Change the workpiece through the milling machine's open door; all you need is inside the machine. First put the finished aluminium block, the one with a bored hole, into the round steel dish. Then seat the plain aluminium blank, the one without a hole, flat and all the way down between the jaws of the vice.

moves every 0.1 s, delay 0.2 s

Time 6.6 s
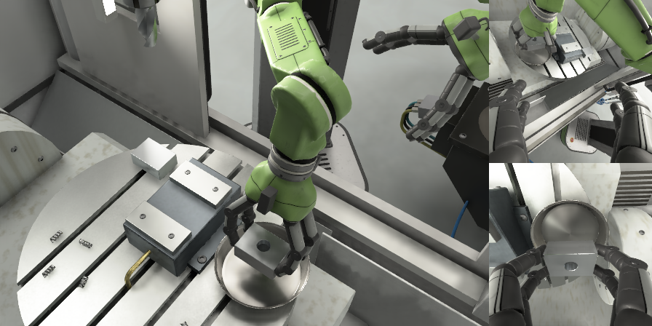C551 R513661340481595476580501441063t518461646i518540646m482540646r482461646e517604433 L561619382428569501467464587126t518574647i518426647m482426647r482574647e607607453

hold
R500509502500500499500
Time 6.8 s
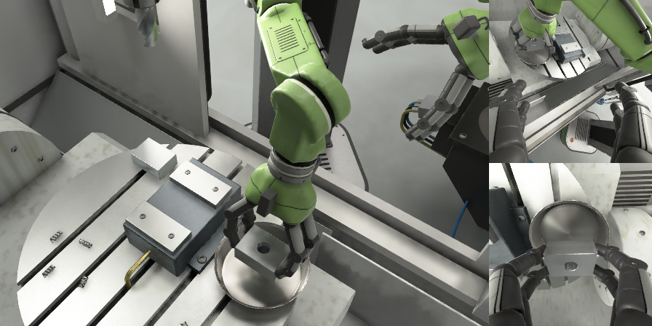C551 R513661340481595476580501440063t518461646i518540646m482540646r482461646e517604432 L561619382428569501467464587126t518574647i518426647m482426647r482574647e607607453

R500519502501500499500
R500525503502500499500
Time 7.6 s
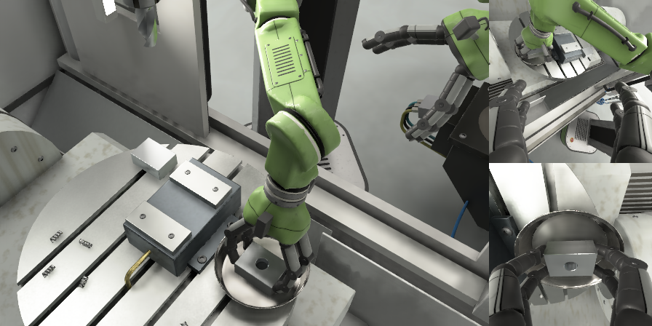C551 R513674340483596478580500440063t518461646i518540646m482540646r482461646e516605431 L561619382428569501467464587126t518574647i518426647m482426647r482574647e607607453

hold
R500500502t500525494i500463490m500464490r500536490
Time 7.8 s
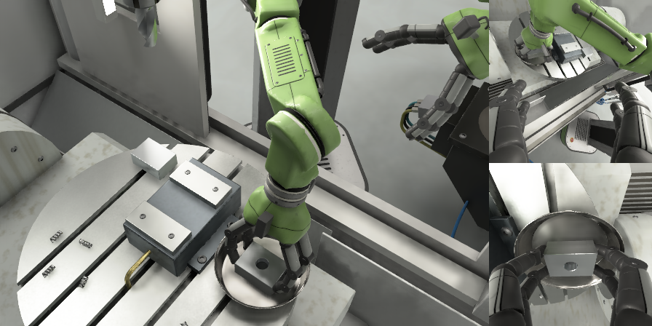C551 R513674340483596477580500440063t518461646i518540646m482540646r482461646e516605431 L561619382428569501467464587126t518574647i518426647m482426647r482574647e607607453

Rt500509499i500487499m500487499r500513499
Rt500499500i500501500m500501500r500500501
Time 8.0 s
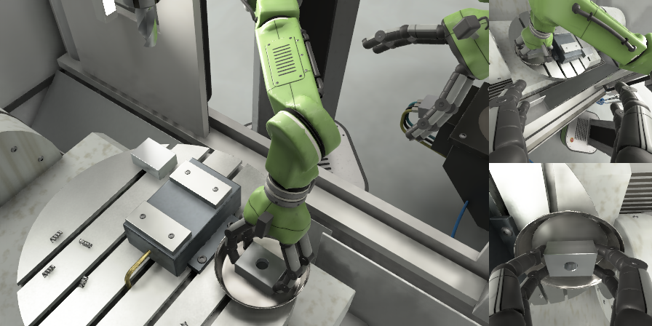C551 R513674340483596477580500440063t518461646i518540646m482540646r482461646e516605431 L561619382428569501467464587126t518574647i518426647m482426647r482574647e607607452

Rt500499500i500501500m500501500r500499500
Rt500498500i500501500m500501500r500498500
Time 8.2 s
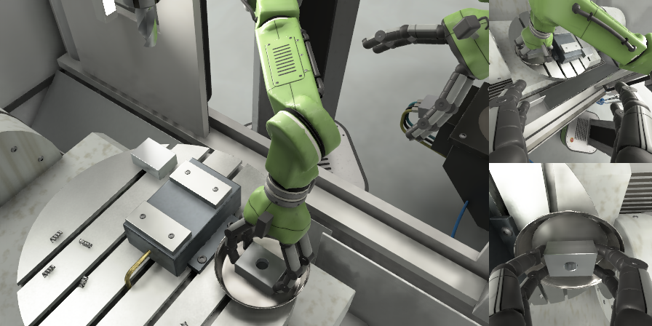C551 R513674340483596477580500440065t518460646i518541647m482541646r482460646e516605431 L561619382428569501467464587126t518574647i518426647m482426647r482574647e607607452

Rt500498500i500501500m500501500r500498500
Rt500495500i500505500m500505500r500495500
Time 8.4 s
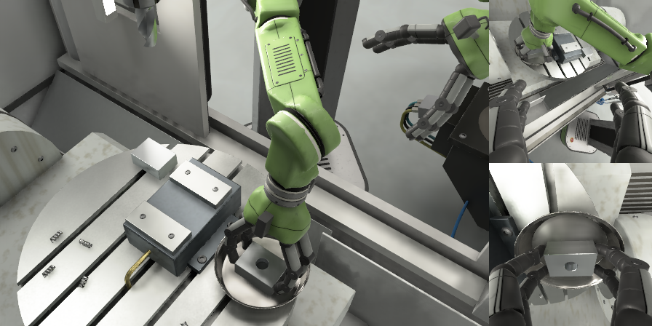C551 R513674340483596477580500440068t518459646i518542646m482543646r482459647e516605431 L561619382428569501467464587126t518574647i518426647m482426647r482574647e607607452

Rt500493500i500508500m500508500r500493500
Ri500506500m500506500
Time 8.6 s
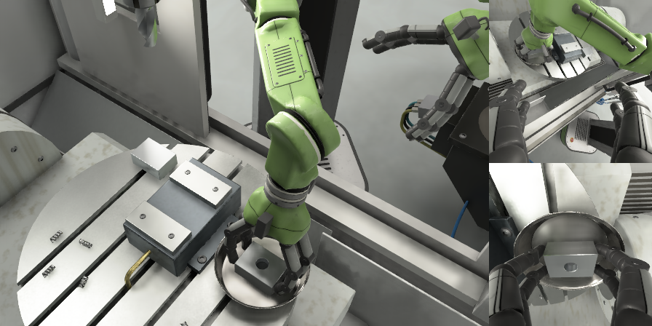C551 R513674340483596478580500440070t518457646i518543647m482543646r482458647e516605431 L561619382428569501467464587126t518574647i518426647m482426647r482574647e607607452

Rm500503500
Ri500503500
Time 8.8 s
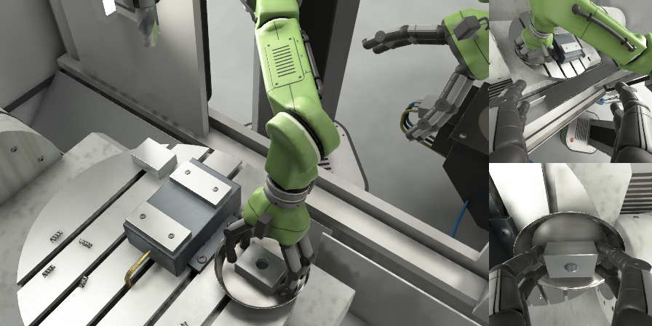C551 R513674340483596478580500440078t518453646i518547647m482548646r482453647e516605431 L561619382428569501467464587126t518574647i518426647m482426647r482574647e607607452

Rt500500501
Ri500503500
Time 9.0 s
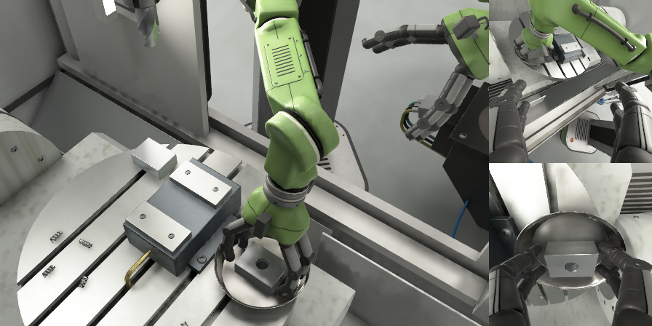C551 R513674340483596478580500440081t518451646i518548647m482549646r482451646e516605431 L560619382428569501467464587126t518574647i518426647m482426647r482574647e607607452

hold
hold
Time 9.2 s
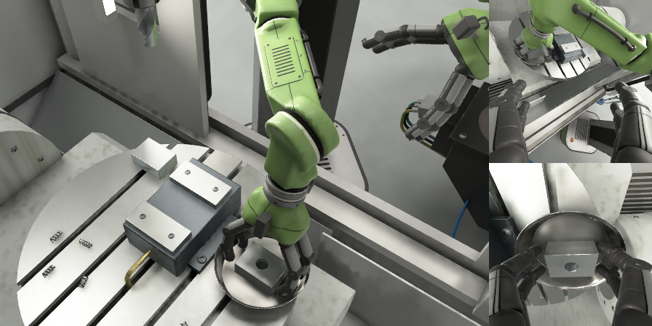C551 R513674340483596478580500440081t518451646i518548647m482549646r482451646e516605431 L561619382428569501467464587126t518574647i518426647m482426647r482574647e607607452

R500488503t500495500i500509499m500505500r500495500
R499477505t500492500i500513499m500508500r500492500
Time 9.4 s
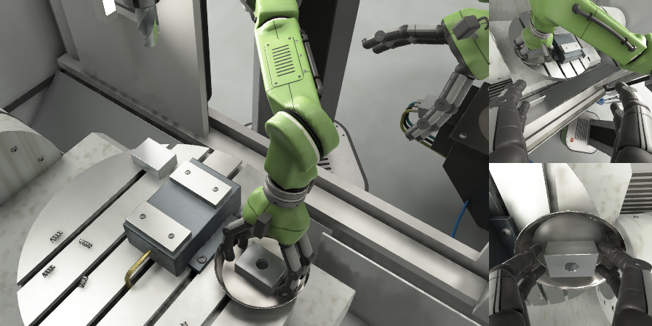C551 R513674340483596478580500440081t518451647i518548647m482549646r482451646e516605431 L561619382428569501467464587126t518574647i518426647m482426647r482574647e607607452

R494464512i500510499
R487457521499501501500i500503500
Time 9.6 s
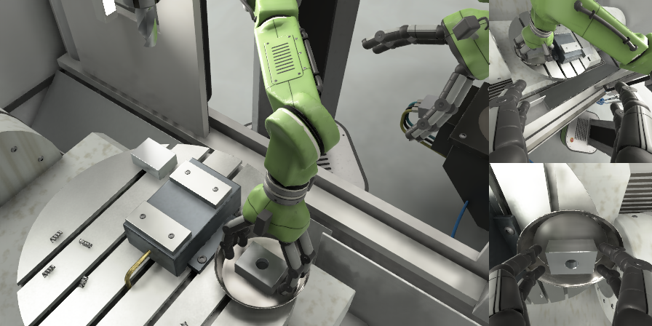C551 R513670340483596477580500440092t518447647i518555646m482553647r482448647e516606432 L561619382428569501467464587126t518574647i518426647m482426647r482574647e607607452

R479459531498503503500
R473468539497504505500i500498500
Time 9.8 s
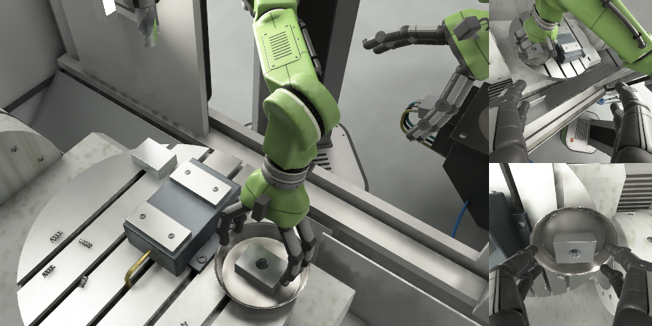C551 R511663342483596477580500440099t518444647i518559646m482556646r482444647e516606434 L561620382428569501467464587126t518574647i518426647m482426647r482574647e607607452

R470478544496505506500
R468485547496505507500i500499500e492527538 Le500498498
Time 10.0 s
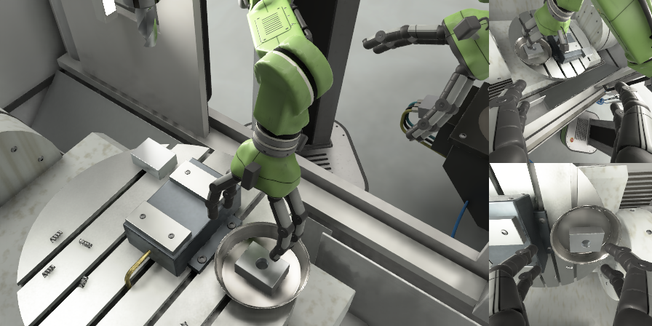C551 R507655349480595475579500439099t518443647i518558646m482557646r482444647e514609439 L561619382428569501467464587126t518574647i518426647m482426647r482574647e607607452

R467492548496506507500
R466497548495506507500
